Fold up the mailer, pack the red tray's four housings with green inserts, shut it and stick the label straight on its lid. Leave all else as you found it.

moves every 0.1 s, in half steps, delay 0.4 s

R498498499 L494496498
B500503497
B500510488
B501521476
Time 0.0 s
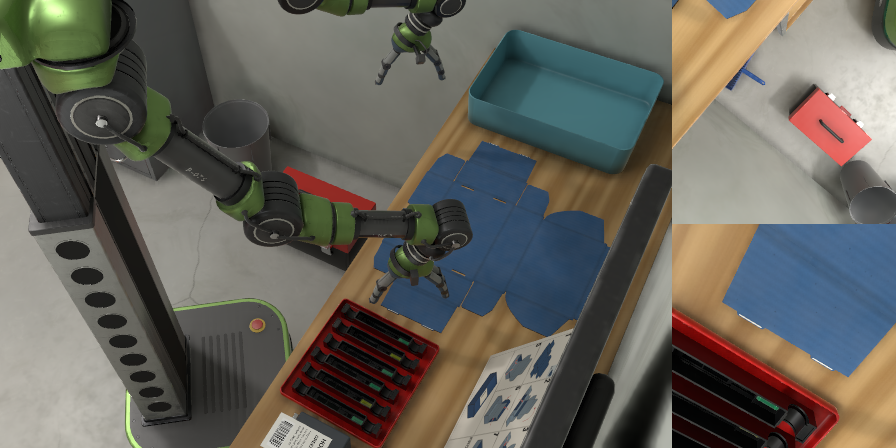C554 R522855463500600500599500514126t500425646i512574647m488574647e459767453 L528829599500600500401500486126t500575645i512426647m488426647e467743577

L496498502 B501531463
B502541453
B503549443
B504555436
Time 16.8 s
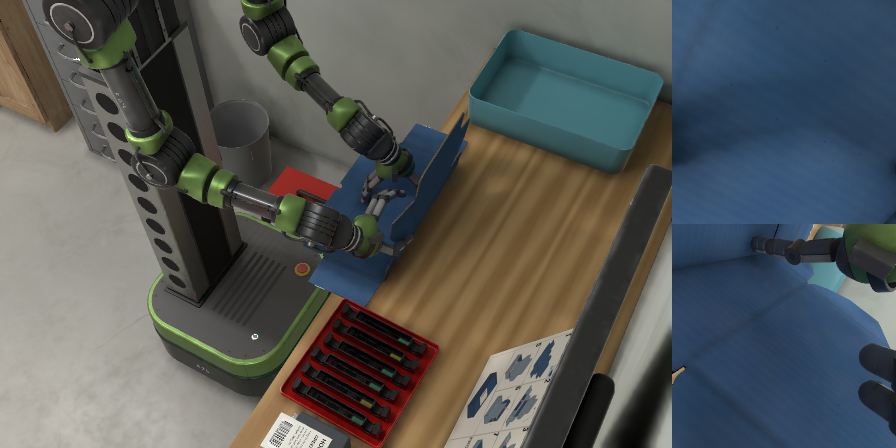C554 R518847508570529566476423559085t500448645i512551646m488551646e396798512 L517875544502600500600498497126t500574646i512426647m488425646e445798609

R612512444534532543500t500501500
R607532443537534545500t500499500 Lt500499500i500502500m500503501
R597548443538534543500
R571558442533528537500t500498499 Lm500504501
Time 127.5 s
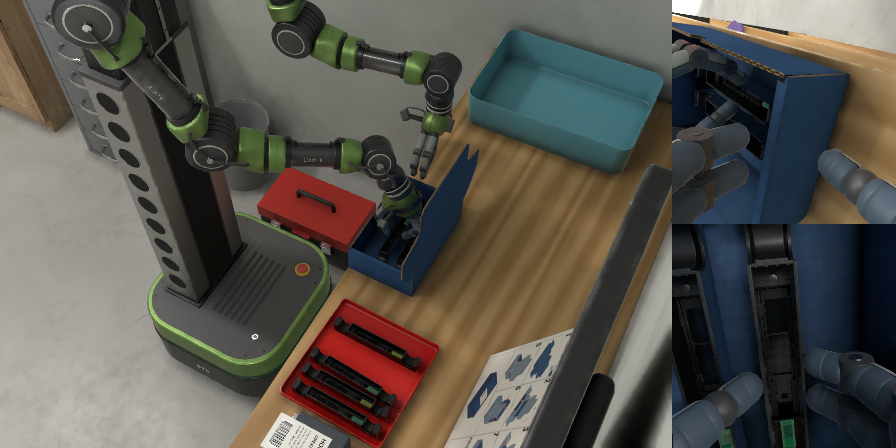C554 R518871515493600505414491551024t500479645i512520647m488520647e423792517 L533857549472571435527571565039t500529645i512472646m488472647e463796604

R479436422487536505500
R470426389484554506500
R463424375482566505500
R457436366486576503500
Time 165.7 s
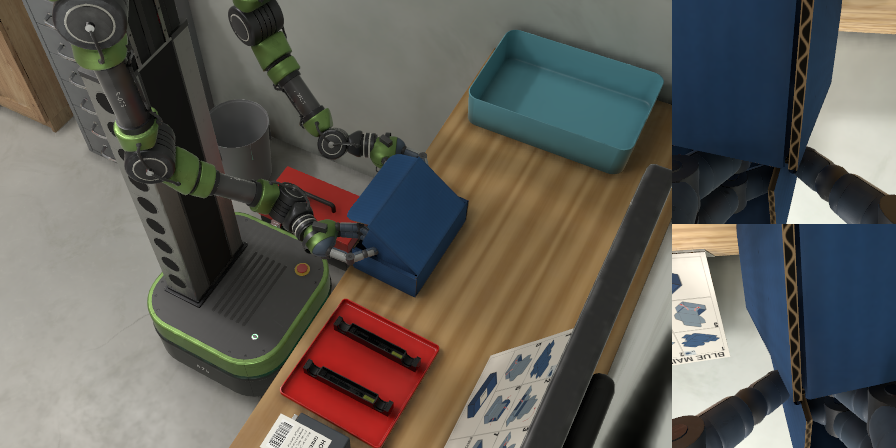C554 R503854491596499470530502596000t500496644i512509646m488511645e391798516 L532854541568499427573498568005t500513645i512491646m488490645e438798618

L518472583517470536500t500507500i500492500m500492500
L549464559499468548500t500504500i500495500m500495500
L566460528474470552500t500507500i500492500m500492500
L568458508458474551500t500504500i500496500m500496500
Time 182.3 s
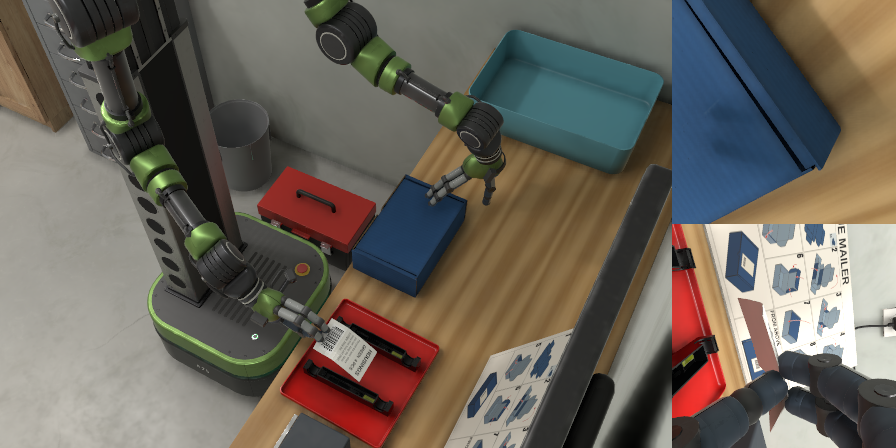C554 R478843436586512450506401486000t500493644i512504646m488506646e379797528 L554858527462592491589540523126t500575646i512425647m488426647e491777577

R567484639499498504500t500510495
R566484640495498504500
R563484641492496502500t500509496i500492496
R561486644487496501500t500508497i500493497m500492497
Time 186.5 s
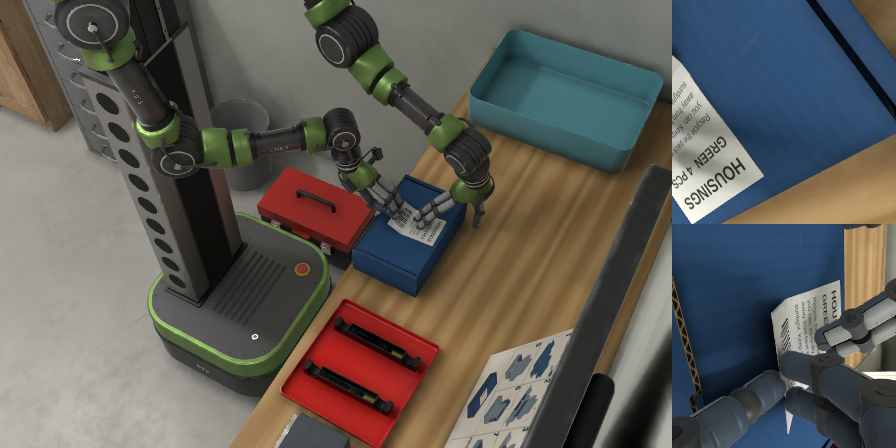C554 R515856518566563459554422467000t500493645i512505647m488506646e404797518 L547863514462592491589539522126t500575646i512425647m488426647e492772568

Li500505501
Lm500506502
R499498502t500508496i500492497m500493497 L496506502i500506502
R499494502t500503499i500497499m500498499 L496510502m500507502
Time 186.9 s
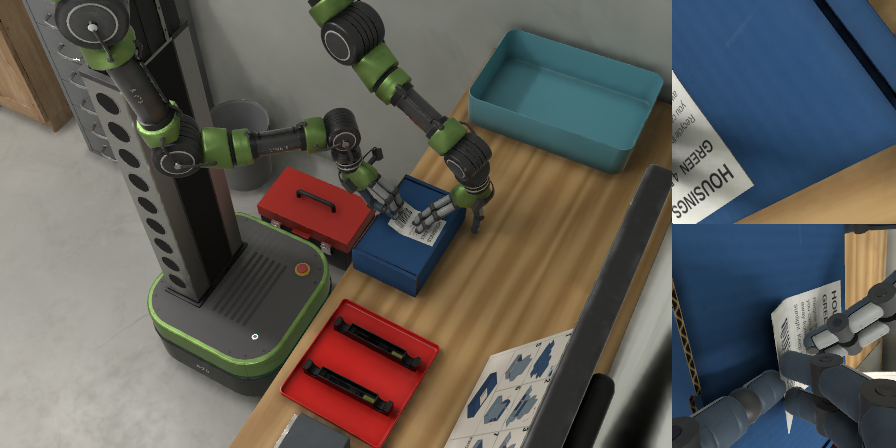C554 R515856518566563459554422467000t500493645i512505647m488506646e404797518 L547866514461591490589541521126t500575646i512423646m488423645e495768566

R499492502t500499500i500501500m500501500 L496514502i500507503m500507503
R499490502t500498500i500502500m500502500 Lm500508503
Rt500497500i500504500m500504500 Li500509504m500510504
R495494504t500496499i500505500m500505500 Lm500511504
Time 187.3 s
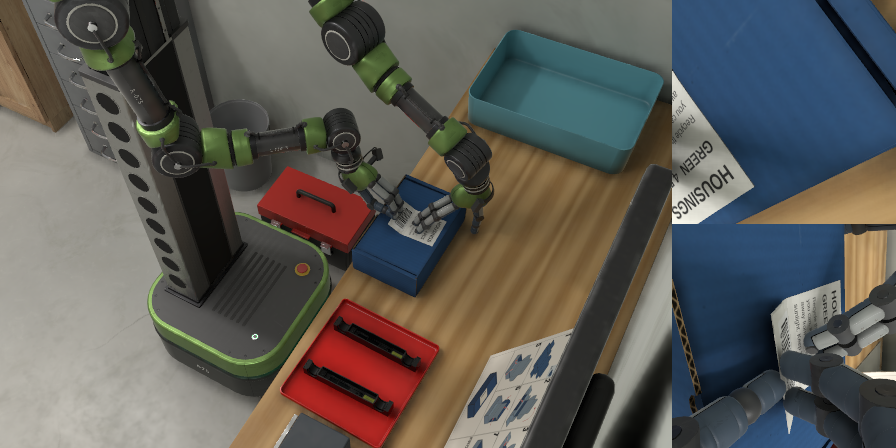C554 R515856518566563459554422467000t500492645i512505647m488506646e404797518 L546866513460591490589541521126t500575646i512423645m488423645e495768566

R492494504t500493500i500508500m500506501 L493510503i500511505m500512505
R490494508t500494499m500505501 Li500512505m500513505
R487492508t500495499 Li500513505m500514505
R484492509t500497499m500502500 Li500514506m500516506
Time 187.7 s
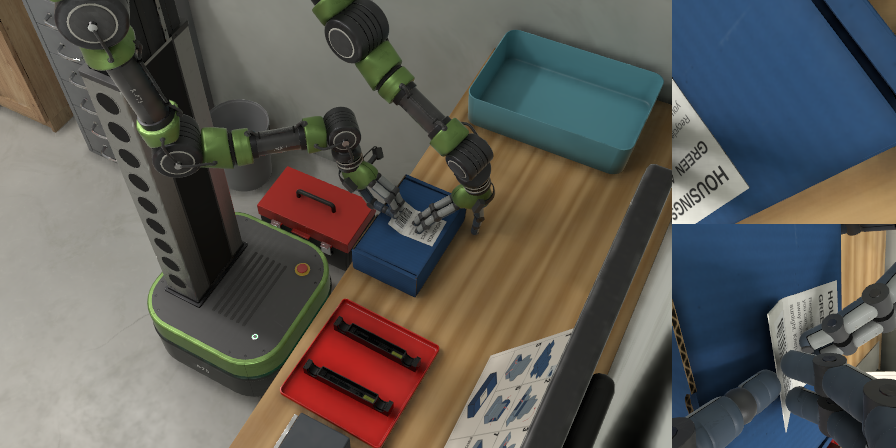C554 R516855518566563459554422467002t500489646i512508647m488508646e404797518 L547867513459591490588542521126t500575646i512422644m488421644e497765565

R483492510 Li500516506m500517507
R479490512t500501499m500501500 Li500517506m500518507
R480490511t500503500 Li500518506m500519507
Li500518506m500519507
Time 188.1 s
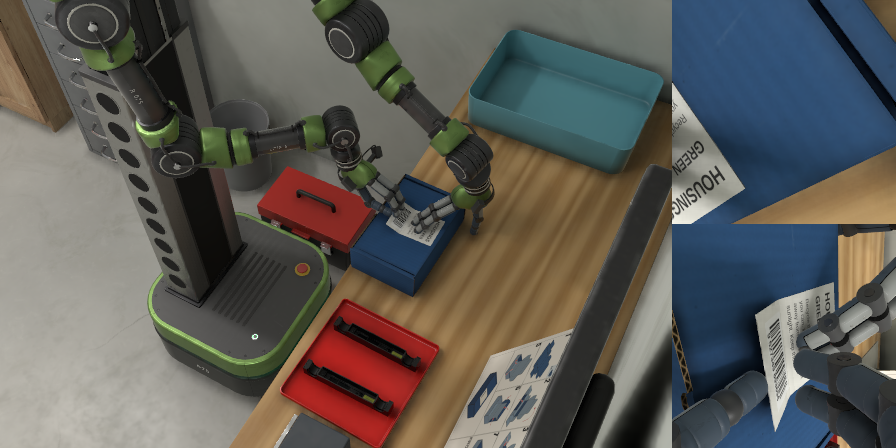C554 R515854518566563459554422467015t500481646i512514647m488514647e403797518 L546867514459591490588542520126t500575646i512421644m488420644e497765565

Li500518506m500520507
R497498501 Li500518506
Li500519506m500521506
hold
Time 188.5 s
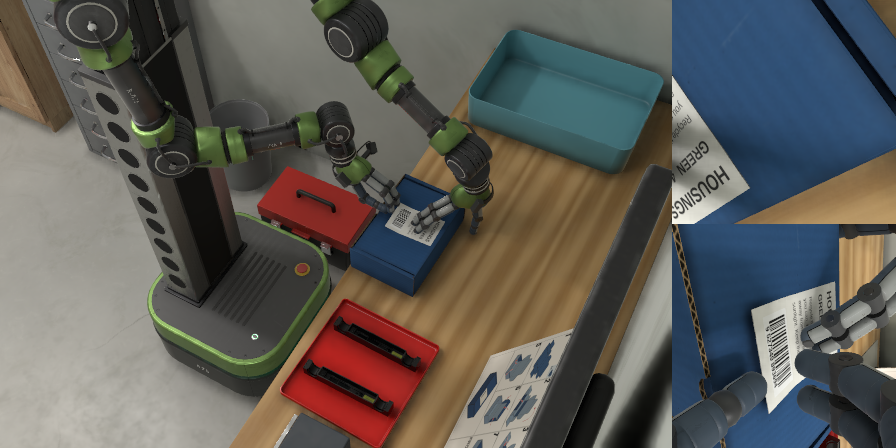C554 R512853520566563459554422467015t500482645i512515647m488514646e401798518 L546866514459591490588542521126t500575646i512423645m488422645e497765564

Li500520506m500522506
Lm500522506
Li500520506m500522506
R503500499 Li500520506m500523506
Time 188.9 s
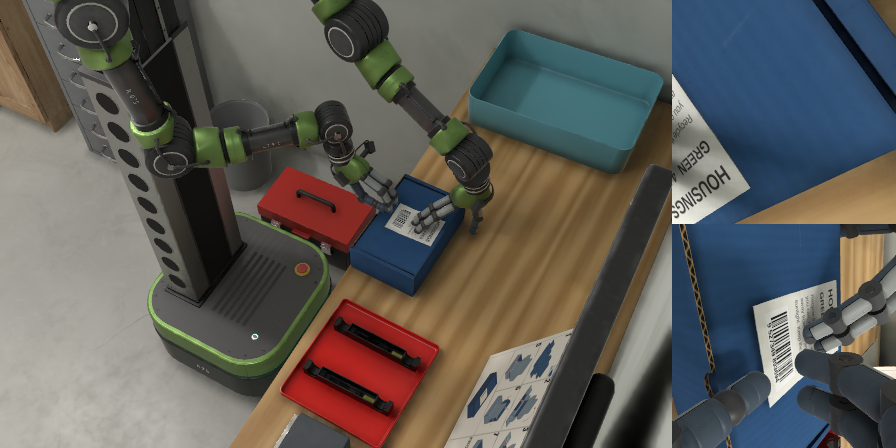C554 R511853520566563459554422467014t500484645i512515647m488514646e400798518 L546866513459590490588543521126t500575646i512423645m488423645e497765564

R504500501 Lm500523507
Li500521507
hold
Lm500524507
Li500522506
Lm500525507
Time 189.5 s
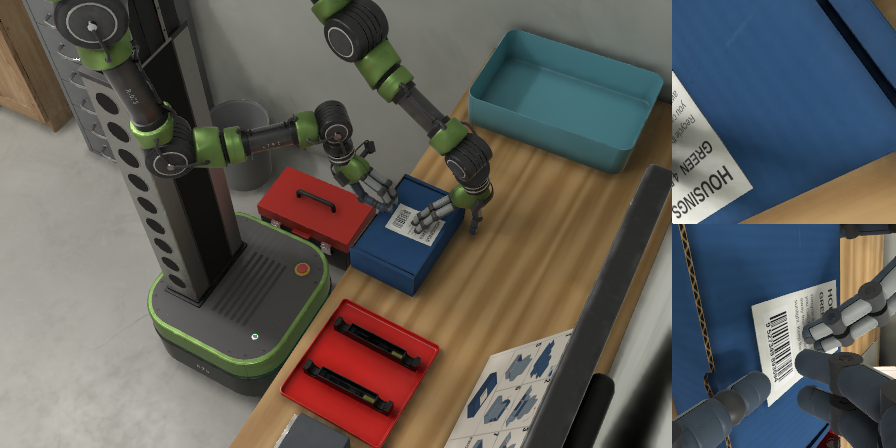C554 R511853520566563459554422467014t500484645i512515647m488514646e400798518 L546866513459590490588543520126t500575646i512424646m488424645e497765564

Li500522506
R480496494 L501502503i500522506m500525507
R444488483 L497482505i500522506
R411480463 L486468510505500486500
R400474438 L472468519506500480500
R401472415 L465478522506500477500i500511503m500514503
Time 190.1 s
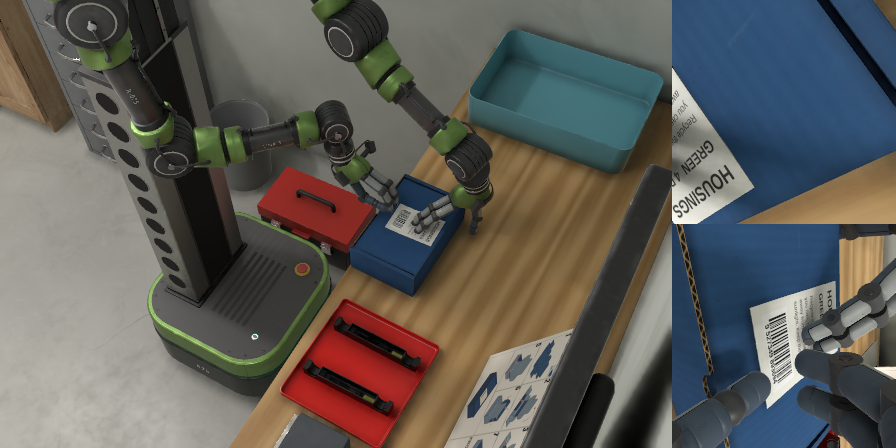C554 R511853520566563459554422467014t500484645i512515647m488514646e401798518 L546866513458590490588543520126t500575646i512425646m488425646e497765564

R407472402 L471494521505500479500i500503500m500506501
R414474396 L481510514504500483500i500496499m500499500
R416476393 L490524508i500492498m500494499
R419476393 L494526505i500489498m500491498
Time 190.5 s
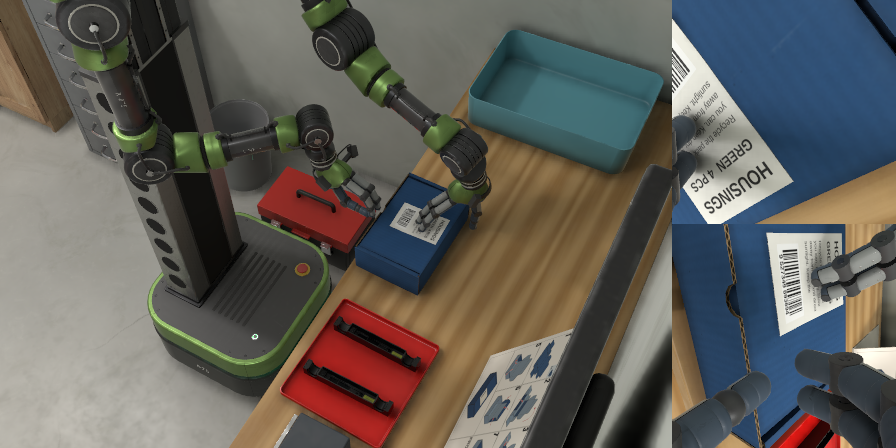C554 R499850514566563459554423467014t500484645i512515647m488514646e389799516 L545862514463593491590538521115t500575646i512442651m488442652e490775570

R417478392 Li500488497m500490498
R429480412t500491500i500509500m500509500 L491504506504500491500i500491497m500493498
R452486443t500483500i500517500m500518500 L487476505508500478500i500493497m500494498
Rt500476500i500524500m500525500 L479452510511500464500i500495498
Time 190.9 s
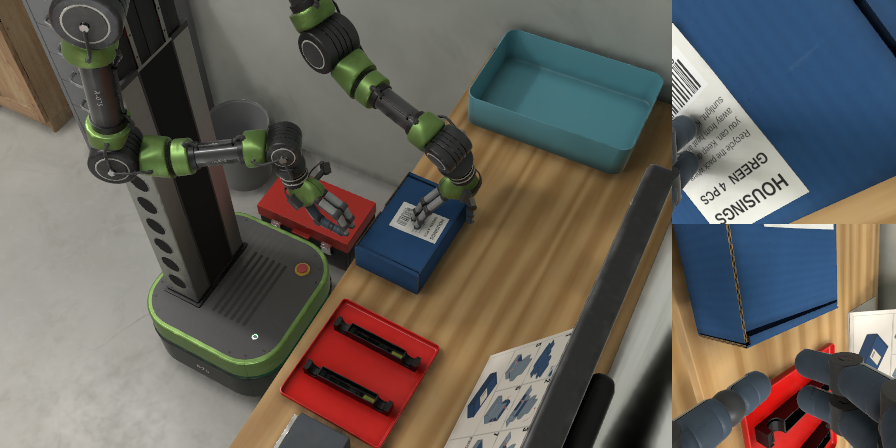C554 R485846498566563460554423467014t500484645i512515647m488514646e374797515 L543862516471595492593531522118t500575646i512439650m488439651e482781574

Rt500474500i500527500m500527500 L467438516514500449500i500497499m500497499
L454444524514500444500i500499500
L446462528515500447500i500501500
L453486526511500459500
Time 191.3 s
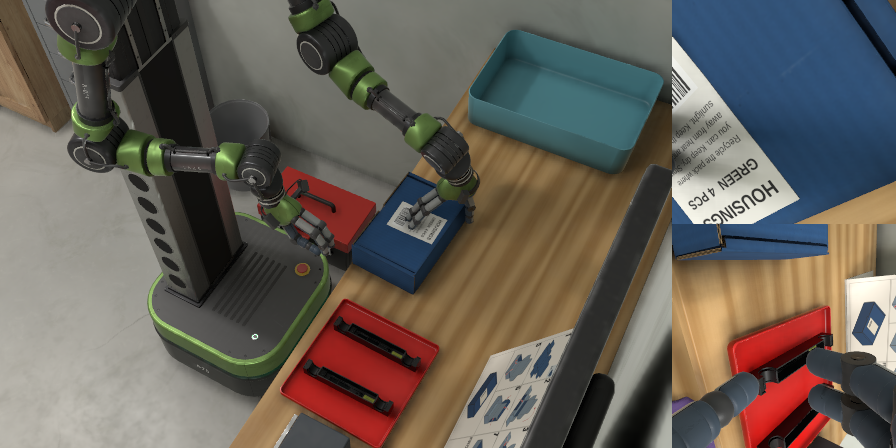C554 R475843485566563459554423467034t500473645i512525647m488525647e364795521 L542861516475597494594526522126t500575646i512427647m488428648e481782575

L470506518
L486520510
L494526505
L496522502
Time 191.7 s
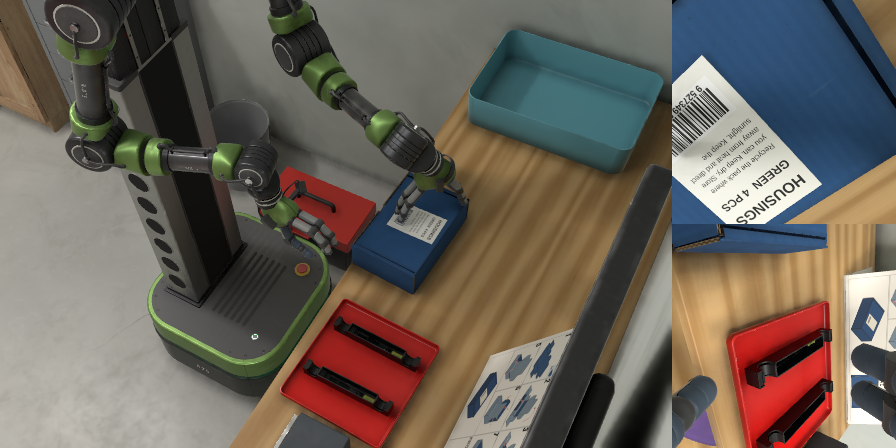C554 R474843484566563459554422467078t500452645i512547647m488547647e363795522 L536854520503600500597497523126t500575646i512426646m488426647e466791583

L498512503
L496498502m500501500
L496478502
L503452517m500502500
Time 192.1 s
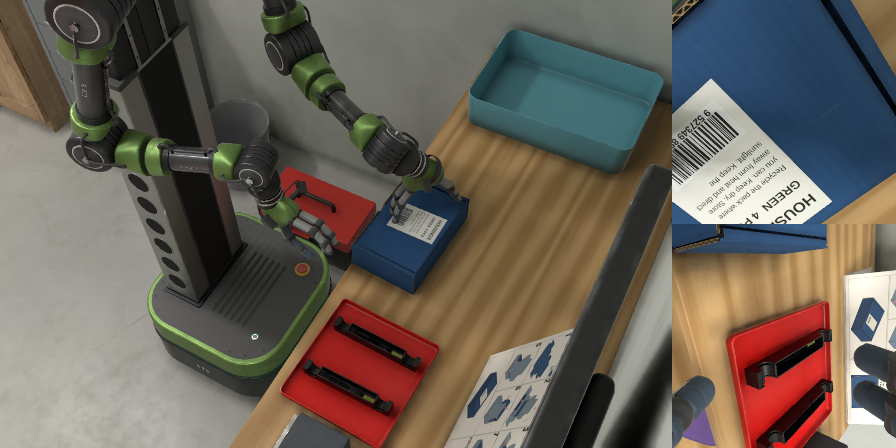C554 R475843484566563459554422467079t500451645i512548647m488548647e363795522 L534856521510599502597490523126t500575646i512426646m488425647e461793586

L518428544m500501500
L530424577
L539438605m500499500
L542456622
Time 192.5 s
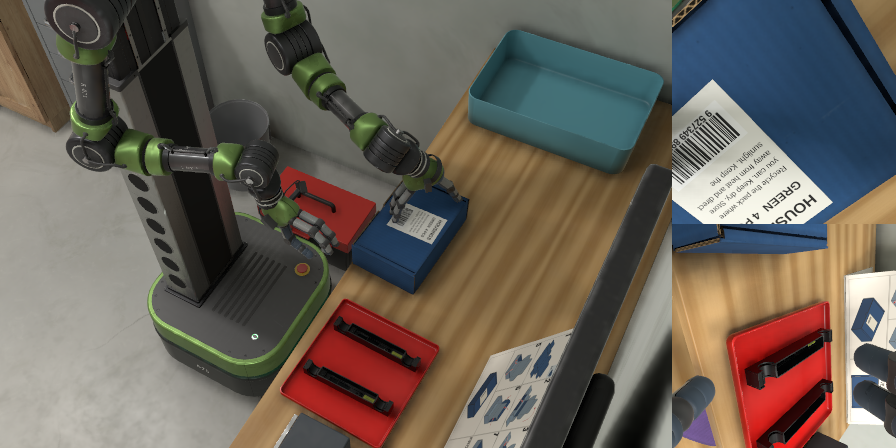C554 R475843484566563459554422467079t500451645i512548647m488548647e363795522 L534855521509600502597491523126t500575646i512426646m488426647e461793586

L544470630
L544476633
L543478634
L535482612
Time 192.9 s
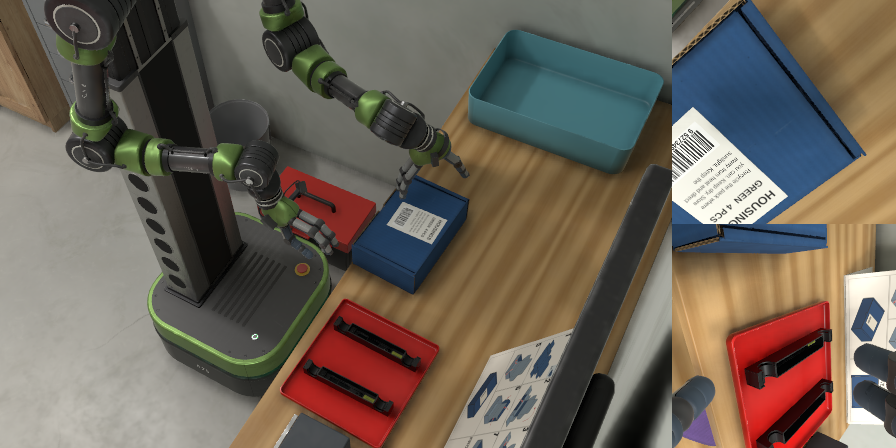C554 R475843484566563459554422467079t500451645i512548647m488548647e363795522 L539844532510599502597490523126t500575646i512426646m488426647e460795591

L522488574
L509494536
hold
hold
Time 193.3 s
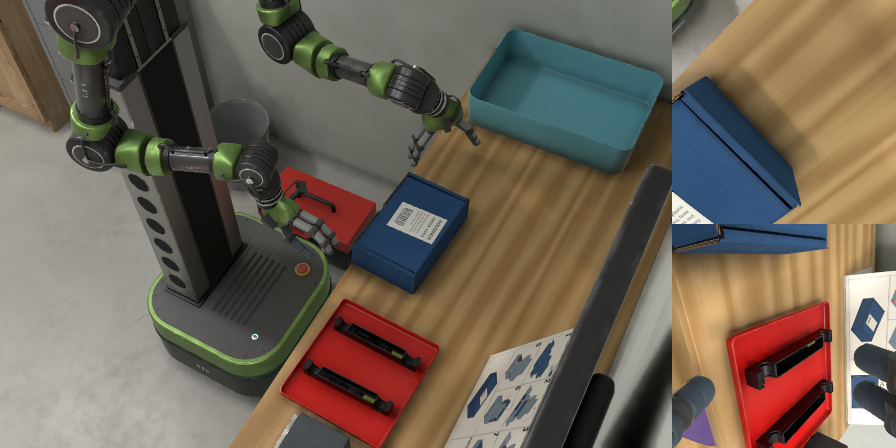C554 R475843484566563459554422467079t500451645i512548647m488548647e363795522 L546841553510600502597490523126t500575646i512426646m488426647e457797600

hold
hold
hold
hold
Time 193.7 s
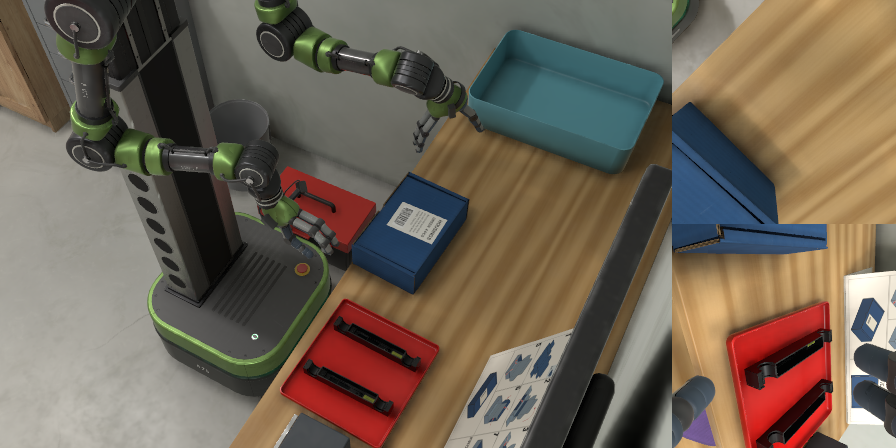C554 R475843484566563459554422467079t500451645i512548647m488548647e363795522 L548840559510599502597490523126t500575646i512426646m488426647e455797603

R496498502
hold
hold
hold
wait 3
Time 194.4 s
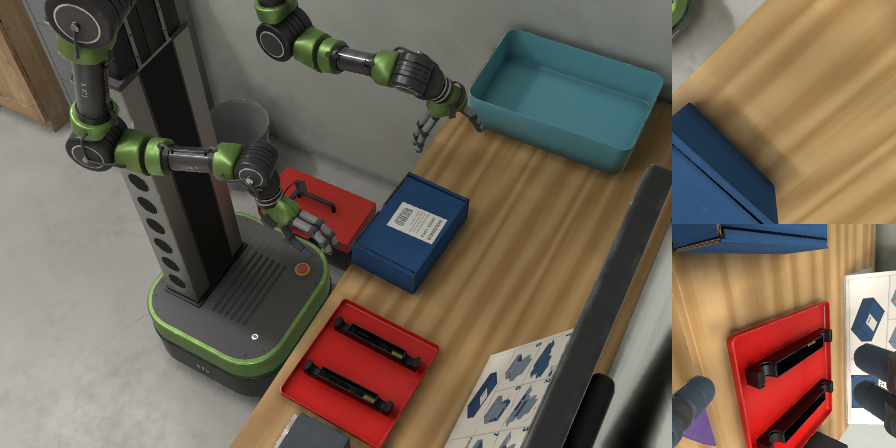C554 R475843484566563459554422467079t500451645i512548647m488548647e363795522 L548840559510599502597490523126t500575646i512426646m488426647e455797603

hold
hold
hold
hold
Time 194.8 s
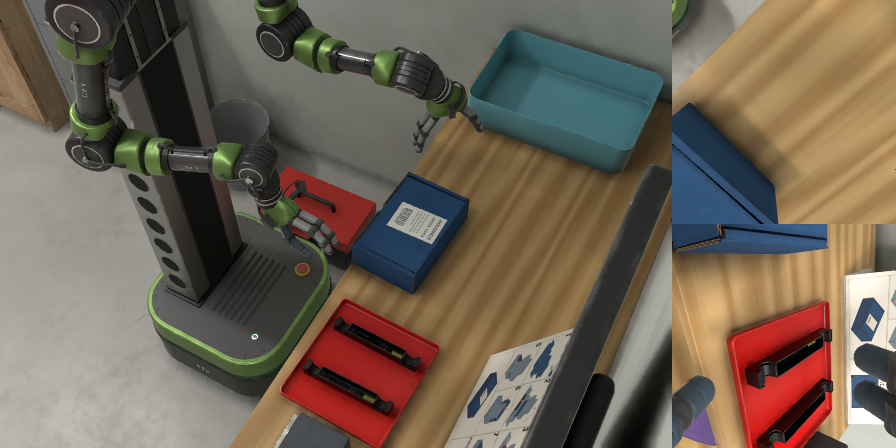C554 R474843484566563459554422467079t500451645i512548647m488548647e363795522 L548840559510599502597490523126t500575646i512426646m488426647e455797603

hold
hold
hold
hold
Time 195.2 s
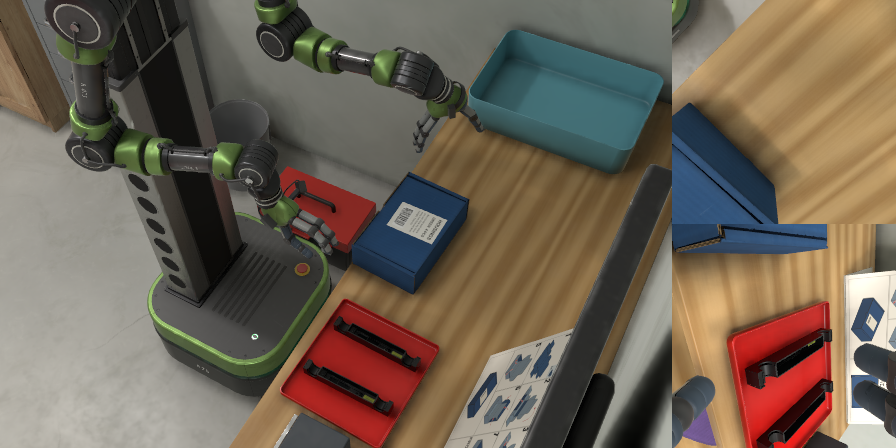C554 R474843484566563459554422467079t500451645i512548647m488548647e363795522 L548840559510599502597490523126t500575646i512426646m488426647e455797603

done
